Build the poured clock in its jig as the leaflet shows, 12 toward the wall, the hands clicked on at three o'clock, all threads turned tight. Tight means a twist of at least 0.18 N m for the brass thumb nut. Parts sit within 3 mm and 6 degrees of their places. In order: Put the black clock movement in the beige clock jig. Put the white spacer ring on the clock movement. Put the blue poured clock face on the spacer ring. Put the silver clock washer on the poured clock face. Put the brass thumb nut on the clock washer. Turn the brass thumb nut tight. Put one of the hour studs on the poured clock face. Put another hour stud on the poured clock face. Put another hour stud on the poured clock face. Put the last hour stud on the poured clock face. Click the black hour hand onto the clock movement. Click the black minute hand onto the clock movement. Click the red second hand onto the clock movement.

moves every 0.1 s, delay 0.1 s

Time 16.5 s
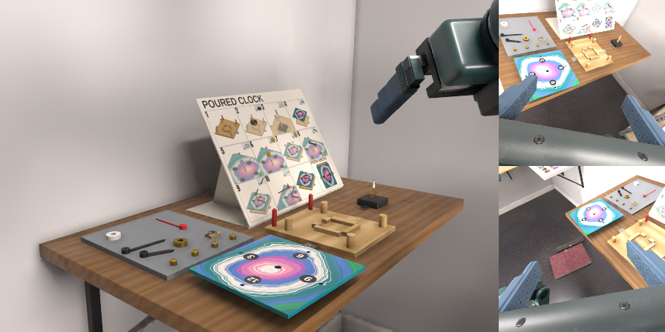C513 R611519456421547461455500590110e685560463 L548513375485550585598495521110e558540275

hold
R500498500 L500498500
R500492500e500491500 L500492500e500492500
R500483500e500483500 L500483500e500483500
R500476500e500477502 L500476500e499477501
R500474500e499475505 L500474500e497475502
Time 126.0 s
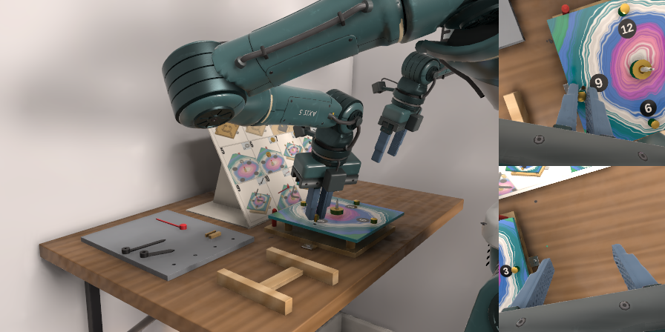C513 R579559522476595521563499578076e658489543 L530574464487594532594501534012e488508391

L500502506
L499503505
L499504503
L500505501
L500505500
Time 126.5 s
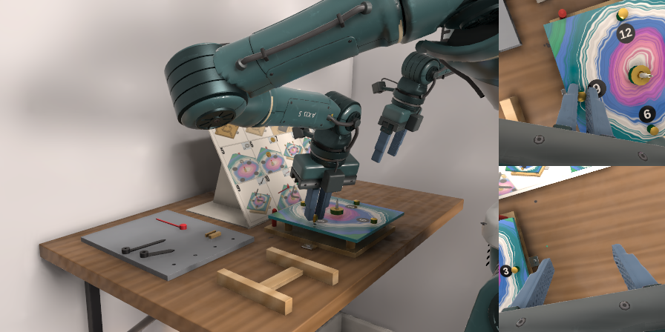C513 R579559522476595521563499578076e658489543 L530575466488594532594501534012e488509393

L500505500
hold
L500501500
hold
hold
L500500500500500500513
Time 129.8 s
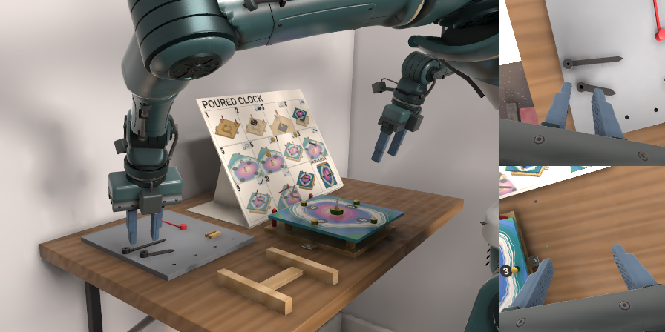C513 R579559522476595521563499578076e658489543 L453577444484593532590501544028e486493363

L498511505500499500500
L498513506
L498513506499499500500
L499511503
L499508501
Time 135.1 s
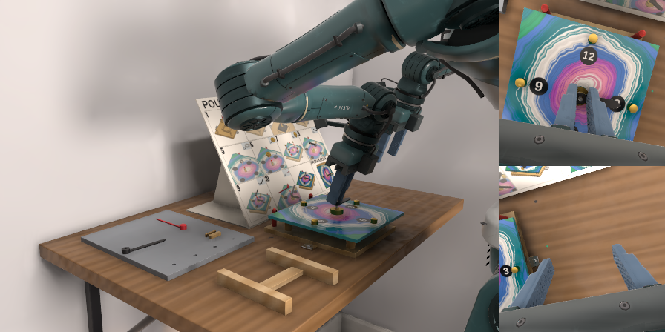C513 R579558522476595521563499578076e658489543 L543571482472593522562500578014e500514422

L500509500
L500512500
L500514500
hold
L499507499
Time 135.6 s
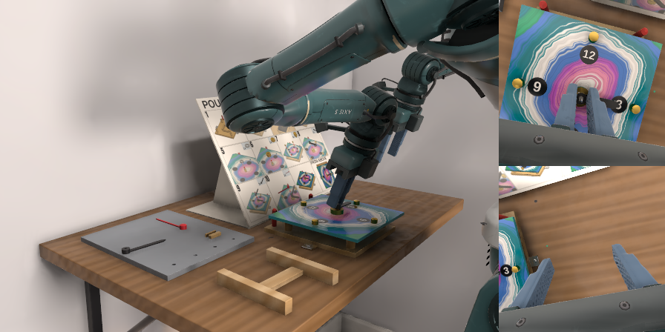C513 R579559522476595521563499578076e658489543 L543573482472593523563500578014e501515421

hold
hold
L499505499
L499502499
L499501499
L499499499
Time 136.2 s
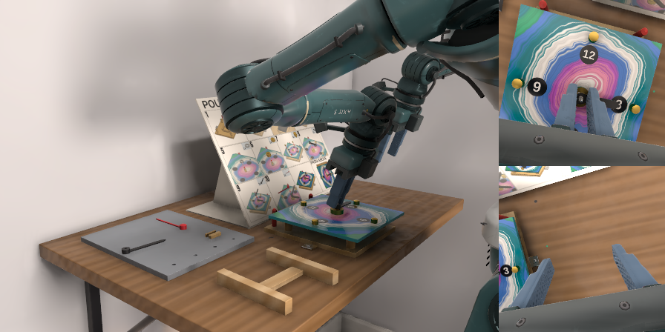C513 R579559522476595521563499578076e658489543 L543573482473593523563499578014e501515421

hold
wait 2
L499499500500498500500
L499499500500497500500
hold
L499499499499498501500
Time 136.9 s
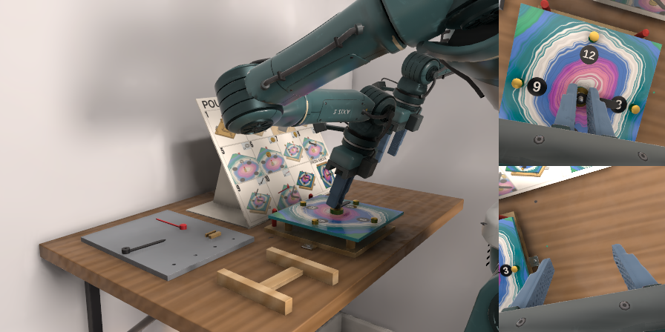C513 R579558522476595521563499578076e658489543 L543573482473594522561499579014e501515421

hold
hold
L500500500500500500500
hold
hold
hold
L500500500
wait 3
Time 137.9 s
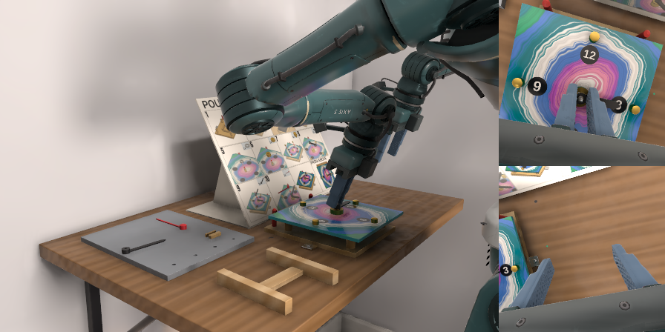C513 R579559522476595521563499578076e658489543 L543573482472594522560499580014e501515421

L500500500500500500513
hold
hold
hold
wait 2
L497487499
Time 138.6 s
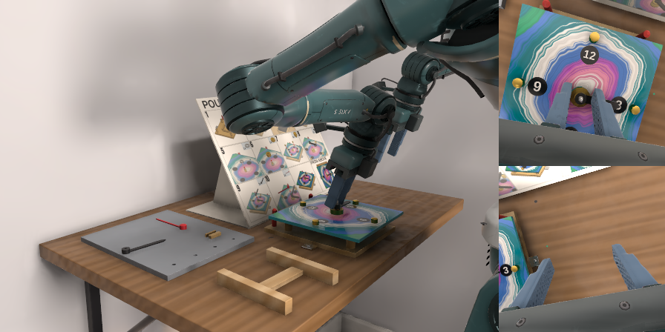C513 R579559522476595521563499578076e658489543 L543573482472594522560499580027e501515421

L490476496500502500500
L471481491500508501500
L453494484499513500500
L442502481500516500500
L441503480500516500500
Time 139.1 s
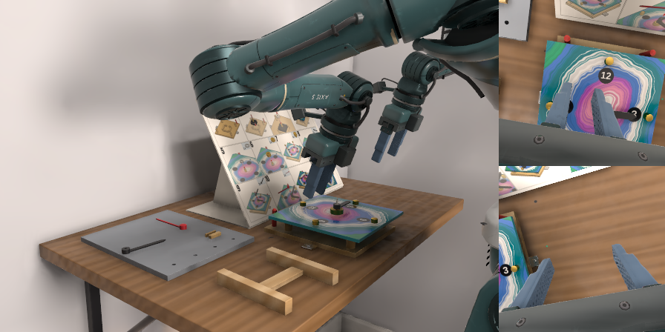C513 R579559522476595520563499578076e658489543 L528567477475594524570500572027e493509412

L441504480500516500500
L441504480500516500500e487476446
L440504480500517500500
L440504480500517500500
L440504480500517500500
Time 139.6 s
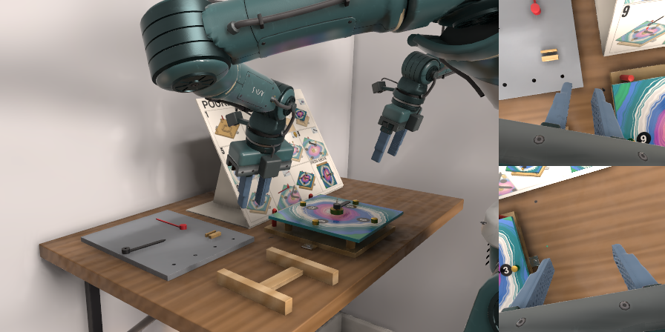C513 R579558522476595521563499578076e658488543 L500568467482594530586500550027e484497383

L440504480500517501500
L441504480500517501500
L440504479500517501500
L440503480500517500500
L442504481500517500500
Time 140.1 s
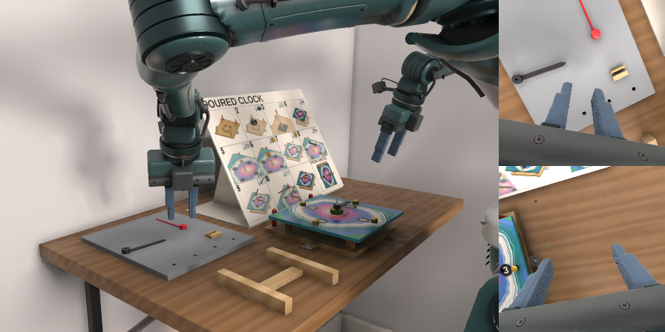C513 R579559522476595521563499578076e658489543 L465570455493594535598500520027e485492368

L449504483501515500500
L459506485501512501500
L475510491500508501500
L489514496
L497511499
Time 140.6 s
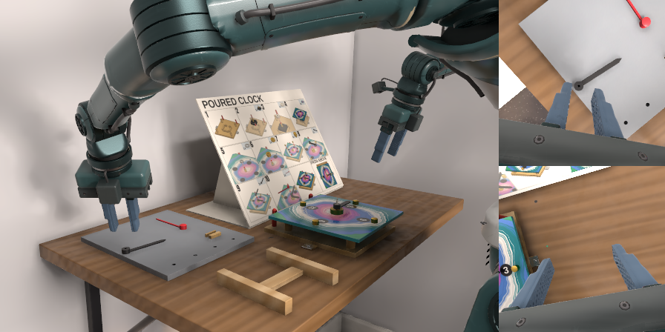C513 R579559522476595521563499578076e658489543 L444574448500593536600500499027e485495370

hold
hold
hold
L500506503
L500512506
L501515507499500500500
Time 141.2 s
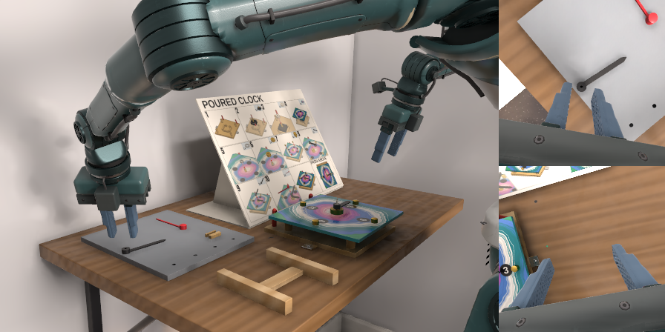C513 R579559522476595521563499578076e658489543 L444577448500593536600501499027e485496372

L501514506
L500512504
L500508502
L500504500
hold
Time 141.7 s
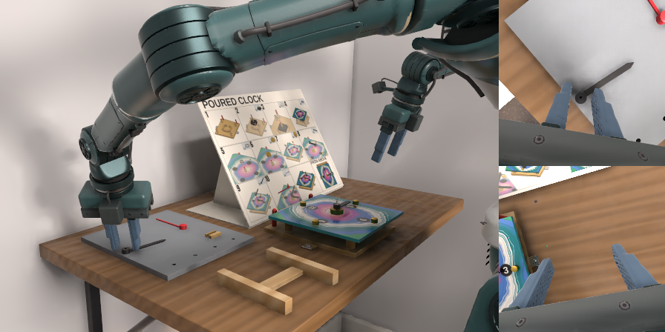C513 R579559522476595521563499578076e658489543 L444583450500594535600501499027e485500377

hold
L500500500500500500473
hold
hold
hold
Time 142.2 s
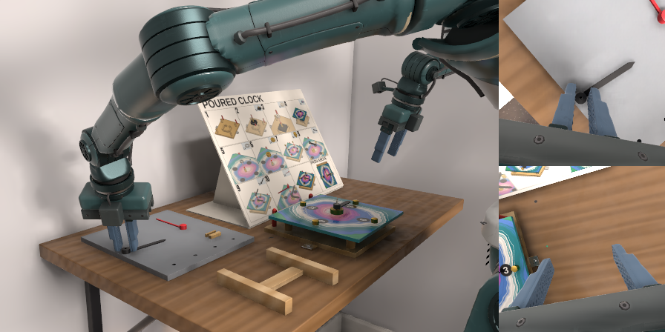C513 R579559522476595521563499578076e658489543 L444584450500594535600501499015e485500377

hold
hold
L500487500e497490497
L502474501500499500500
L513466504500493500500
L527468508500487500500
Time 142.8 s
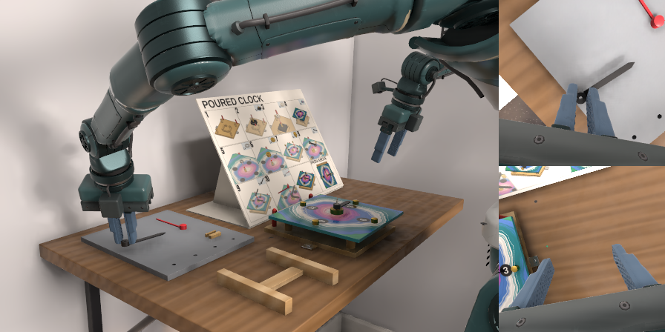C513 R579559522476595521563499578076e658489543 L444578451499594535600501500014e484496375

L540477513500481500500
L549490515500477500500
L554497517500474500500e501506500
L556497518500472499500e500511509
L557496518500471499500
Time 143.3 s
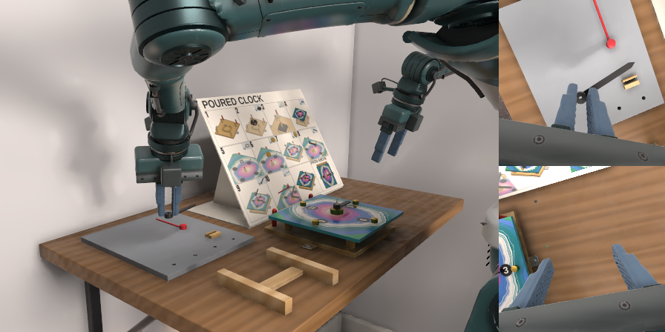C513 R579559522476595521563499578076e658489543 L465569457487594533594502533014e484491370

L556496517501471500500
L557497517501471500500
L557497517500471500500e503517546
L558496517500471500500e505512555
L558497517500471500500
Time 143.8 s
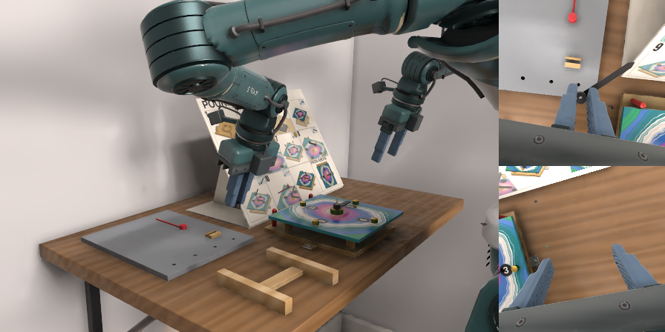C513 R579558522476595521563499578076e658489543 L495567467473593523566501575014e484499385

L557497516500471500500
L557497516500471500500
L557497516500472500500e531519558
L556497515500473500500e532505558
L550497513500476500500e530497551
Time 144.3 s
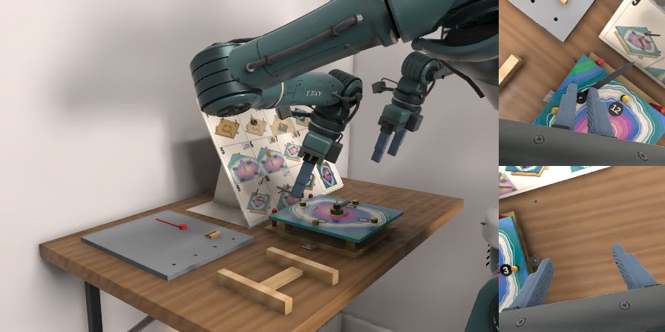C513 R579558522476595521563499578076e658489543 L526565476465593507520500598014e495508416

L542498511500480500500e527493541
L527503507501487500500e519497525
L514507504501493500500e511502511
L505508501500497499500e505504503
hold
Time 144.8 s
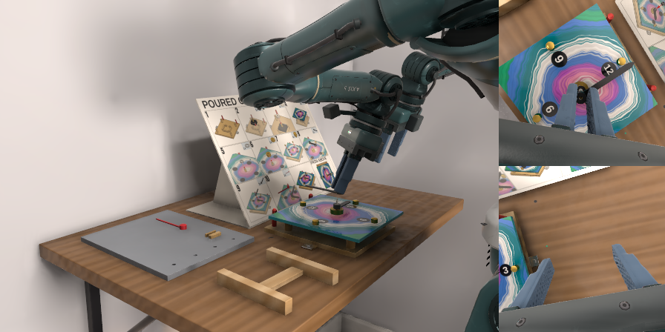C513 R579559522476595521563499578076e658489543 L544566481464593496490500599014e507508435

hold
hold
L499500500
L497501500
L496501500
L495501500501500500500
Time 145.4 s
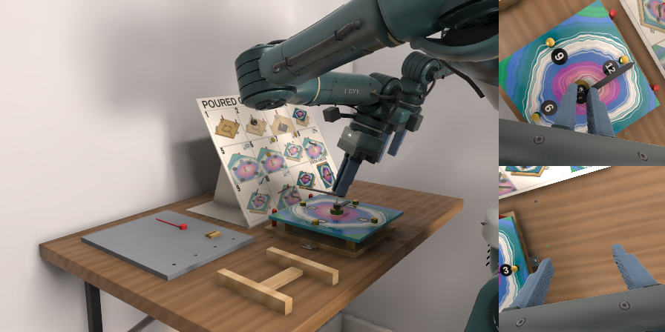C513 R579559522476595521563499578076e658489543 L545567481464593496489500599014e507508434

L496502500
L497503500
L498505500
L499505500
L500505500
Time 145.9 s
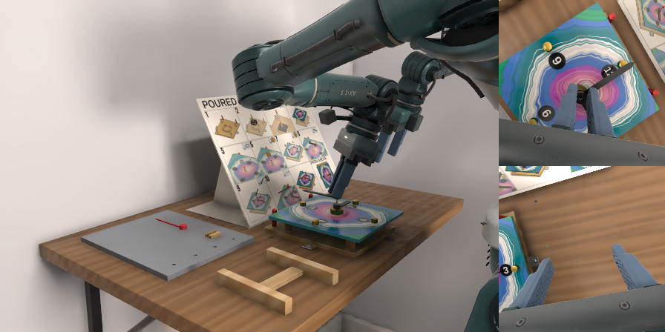C513 R579559522476595521563499578076e658489543 L543568481464593497489499599014e506508433

L500505500
L500506500
L500508500
L500507500
L500506500
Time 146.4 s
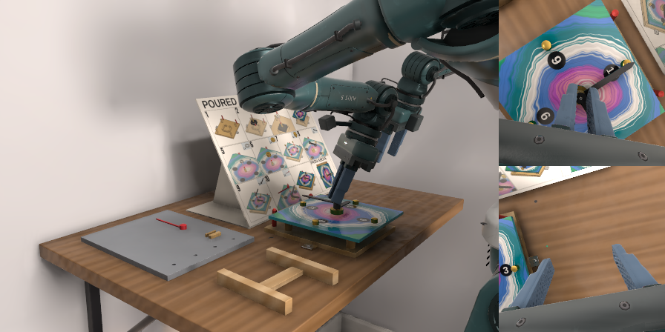C513 R579559522476595521563499578076e658489543 L543571481464593497489499599014e506509433

L500507500
hold
hold
L500505500
L500502500
L500500500
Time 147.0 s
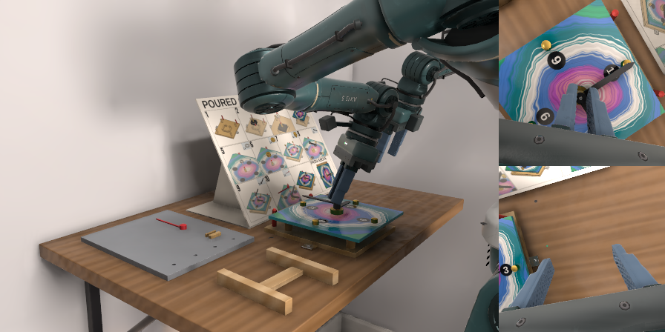C513 R579559522476595521563499578076e658489543 L543571481464593497489499599014e506509433

L500499500
L500498500
hold
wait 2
L500499501500500500513
hold
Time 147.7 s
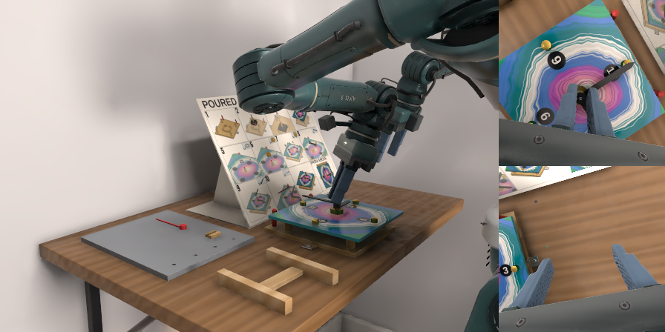C513 R579558522476595521563499578076e658489543 L542571481465593497489499599015e506509433

hold
hold
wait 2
L495490499500501499500
L486482499499504498500
L467487498499510496500
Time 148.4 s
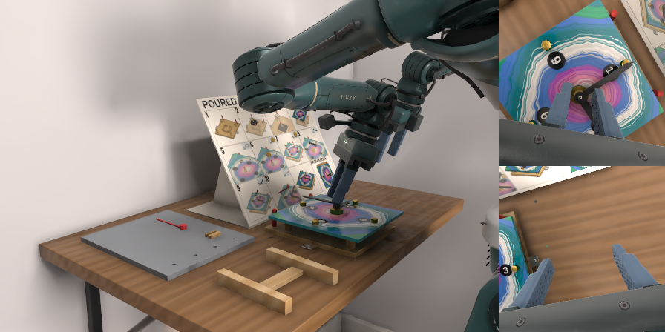C513 R579559522476595521563499578076e658489543 L542569481465594497489499599027e505508433

L450500495498515493500
L439506494497517492500
L437506494497518492500
L438506497498519492500
L438506498498519492500
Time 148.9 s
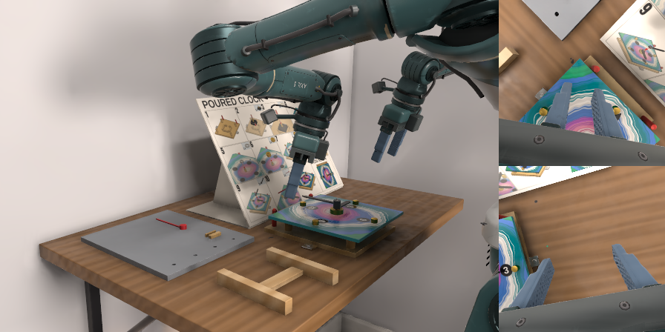C513 R579559522476595521563499578076e658489543 L516567478476597501515503599027e491501415

L437506500497519492500
L437506501497519492500
L438506502498519492500
L439506503498519492500
L447507504498516493500
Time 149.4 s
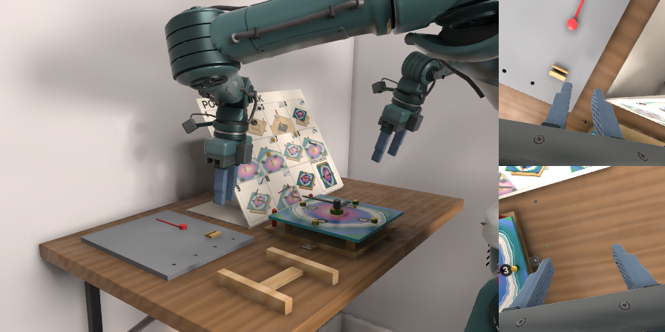C513 R579559522476595521563499578076e658489543 L483571478491600502547502588027e486498404

L458510504498513495500
L476514502499508498500
L491517501500504500500
L499512500
hold
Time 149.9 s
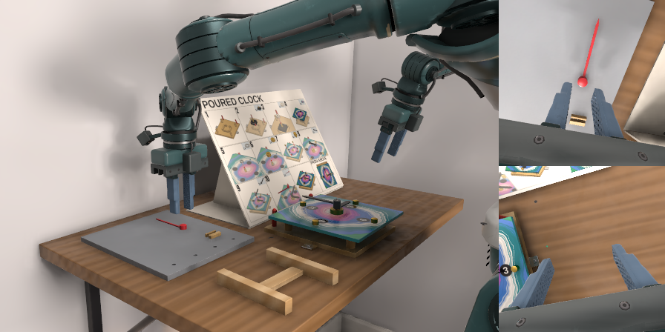C513 R579559522476595521563499578076e658489543 L465575479500600501563500578027e489500410

L500500500500500500500
hold
hold
L502510501
L503519501
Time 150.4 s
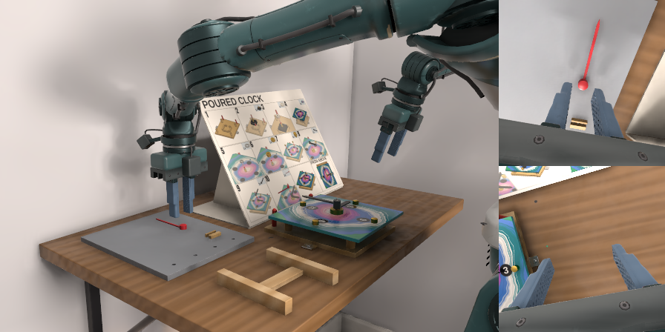C513 R579559522476595521563499578076e658489543 L465577479500600501563500577027e489501410

L502520500
L500513500
L500507500500499500500
hold
hold
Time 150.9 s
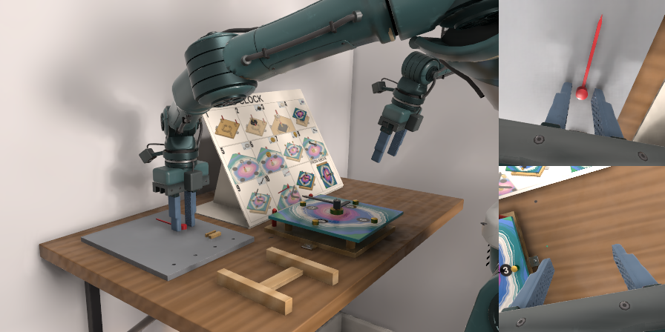C513 R579559522476595521563499578076e658489543 L466585479500600501563500578027e492505413

L500500500500500500473
hold
hold
hold
hold
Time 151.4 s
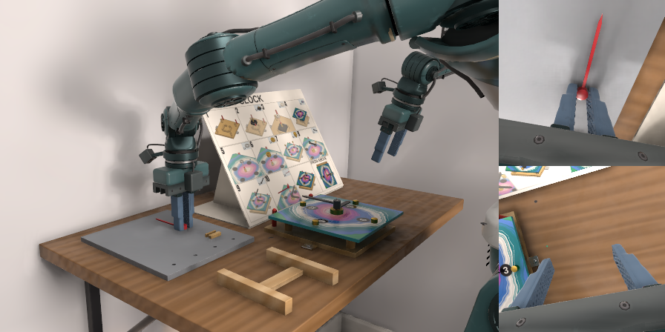C513 R579559522476595521563499578076e658489543 L466585479500600501563500578014e492505413

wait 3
L500487500
L501473499500501500500
L505466496500508500500
L511469490499516500500
L516480486499523500500
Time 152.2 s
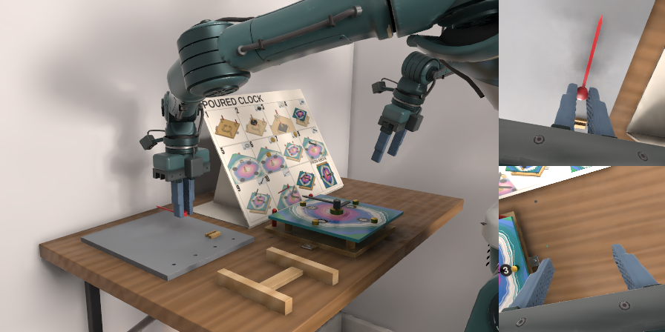C513 R579559522476595521563499578076e658489543 L467576479499600501566500575014e489500409

L518492484500527499500
L520498483500529499500
L520499484500529500500
L520499485500529500500
L520499485499529499500
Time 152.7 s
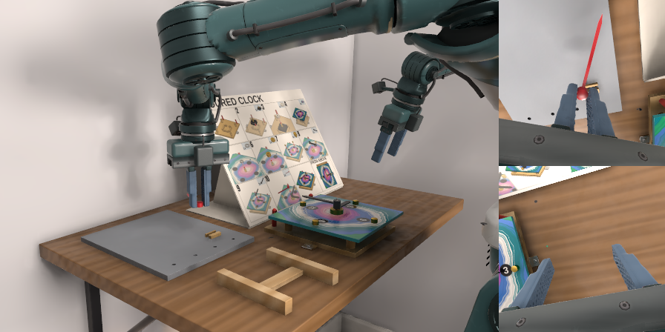C513 R579559522476595521563499578076e658489543 L476570471499600501593501536014e485496398

L520498485499529499500e497493487
L520498486500529500500
L520498488500529500500
L520499489500528499500
L520499490500528499500
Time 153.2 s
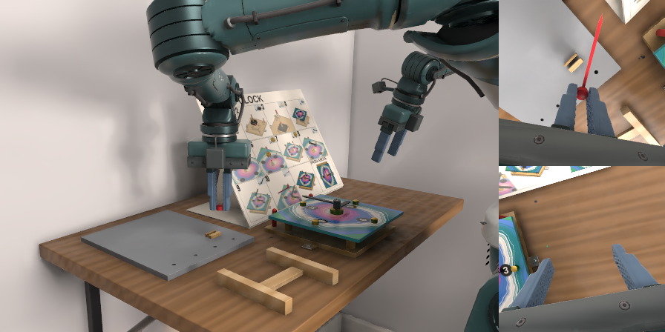C513 R579559522476595521563499578076e658489543 L487570464499600500599501483014e484494391

L520498490500529500500
L520498492500529500500
L521498493500529500500
L521499495499529499500
L520498496499529499500
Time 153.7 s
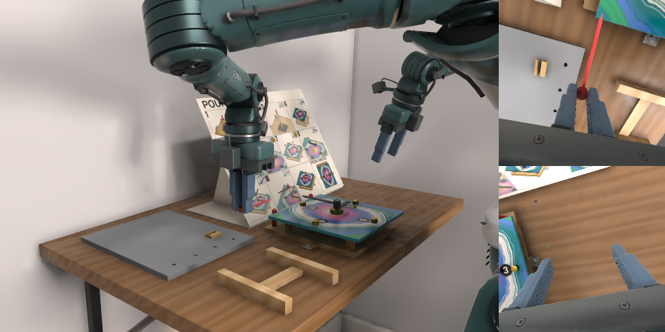C513 R579559522476595521563499578076e658489543 L498569459499600501577501436014e483493388

L520498497500529500500
L520498498500529500500e499495505
L521499500500529500500
L521499502500528499500
L521498503500528499500
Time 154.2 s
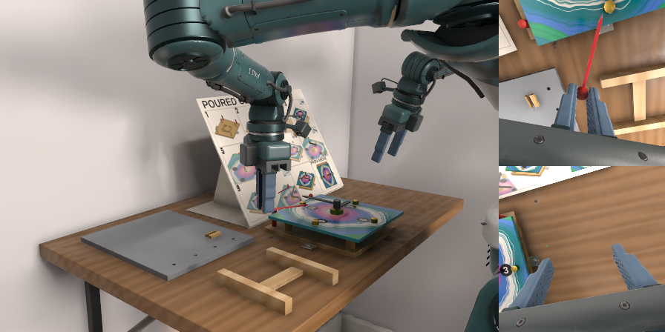C513 R579559522476595521563499578076e658489543 L508568458499600500533500406014e483492390

L521498504500529499500
L521499505500529500500
L521499506500529500500
L521498507500529500500
L520498509500529500500
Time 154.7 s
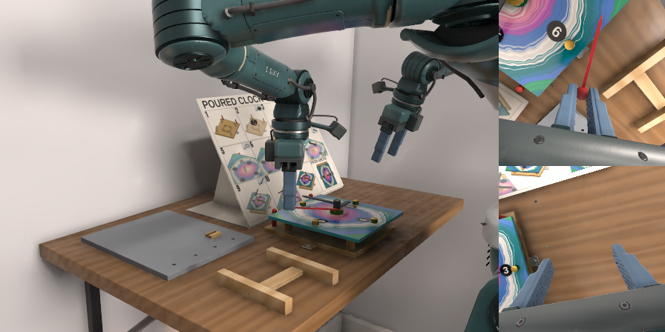C513 R579559522476595521563499578076e658489543 L519567460500600500481500402014e484491397

L520498510500529500500
L521499511500529500500e505495523
L521499512500528499500
L521499513500528499500
L521498513500529500500
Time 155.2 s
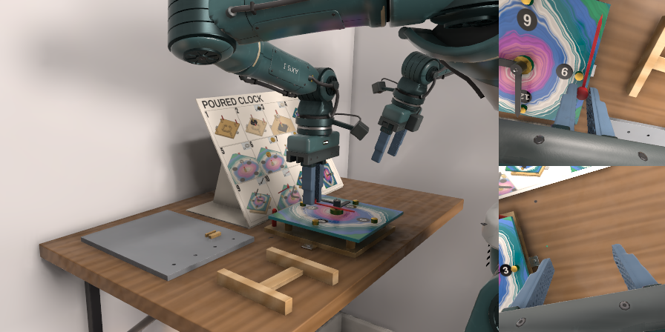C513 R579559522476595521563499578076e658489543 L530567466499600500434500425014e486490409

L521498513500529500500
L521498514500529500500
L520499514501527499500
L518499512501524500500
L514500510500519500500
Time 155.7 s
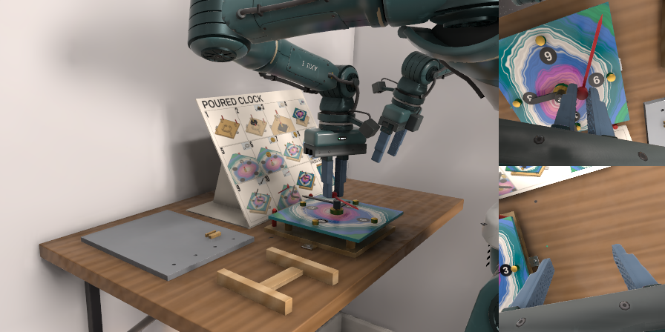C513 R579559522476595521563499578076e658489543 L541566473500600500405500468014e491489421

L509504507500513500500
L504508503500507500500
L501507501
hold
hold
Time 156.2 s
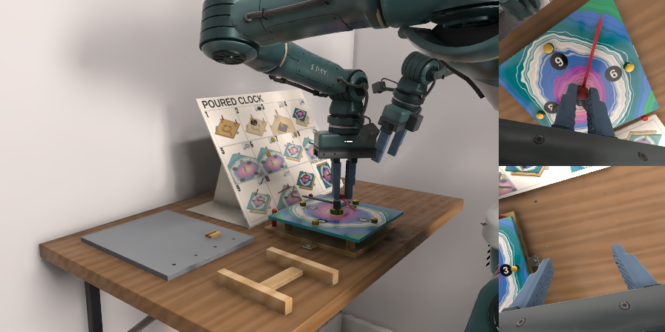C513 R579559522476595521563499578076e658489543 L546568476499600500401499489014e494490426

L500500500
hold
L499500502
L499501504
L499501506500501500500
L498501506
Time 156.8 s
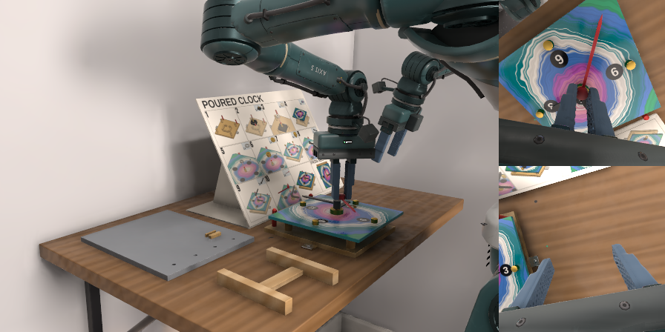C513 R579559522476595521563499578076e658489543 L545568477499600500401499489014e495491426

L498501505
L499501505
L499501506
L498501506
L499502504501501500500
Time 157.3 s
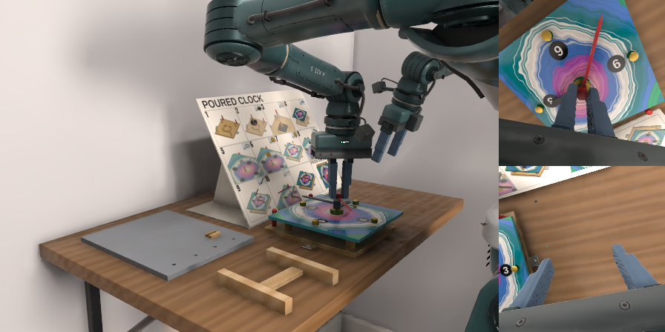C513 R579559522476595521563499578076e658489543 L545569480499600500401499489014e496491428

L499503503
L500505501
L500506500
L500506500
L500508500
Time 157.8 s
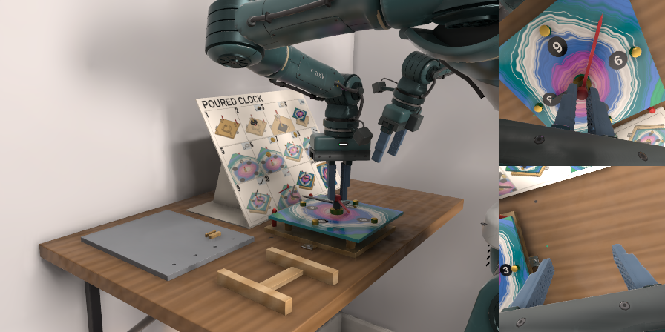C513 R579558522476595521563499578076e658489543 L544570481499600501400499490014e496492428

L500510500
L500512499
hold
L500512500
hold
hold
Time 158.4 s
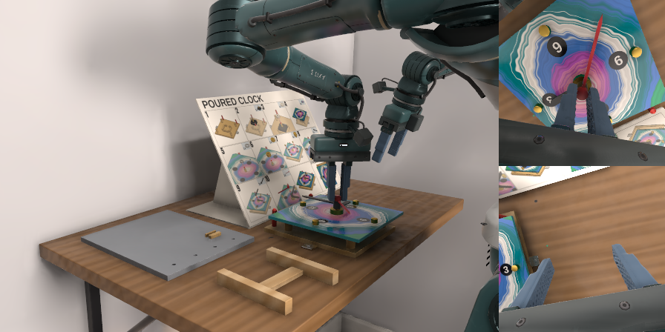C513 R580558521476595521563499578076e658489543 L544570481499600501400499490014e496492428

L500508499
L500505499
L500502500
L500499500
hold
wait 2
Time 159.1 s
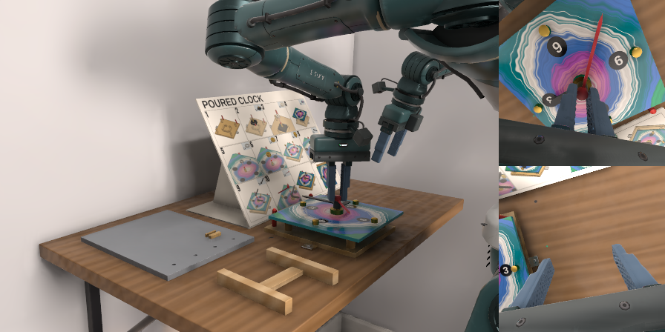C513 R579559522476595521563499578076e658489543 L544570481499600501400499490014e496492428

L500499500500500500513
hold
hold
hold
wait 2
L499489498500497499500
